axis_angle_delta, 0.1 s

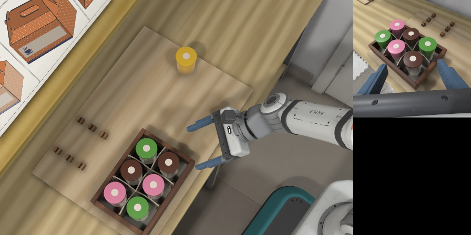R 483 96 186, 51 61 -60, 77 -64 0, 85. Base. Camera 313 392 1334, 21 -27 -94, -79 -62 0

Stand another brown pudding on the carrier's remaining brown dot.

done
